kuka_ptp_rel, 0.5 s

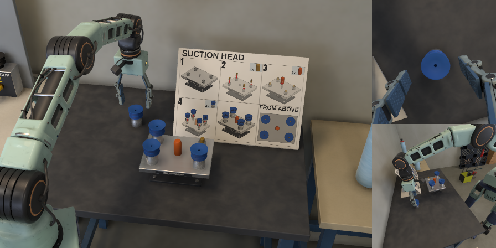R joints 26 66 -9 46 8 69 -4, 615 -338 927, -2 -1 -100, 49 87 -2, 82. Torso joints 411. Base. Camera -705 -160 1930, 74 -20 -64, -26 -97 0

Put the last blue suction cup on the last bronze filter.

PTP_REL {A1 0.20, A2 1.35, A3 0.43, A4 -0.77, A5 -0.16, A6 -0.79, A7 -2.03}
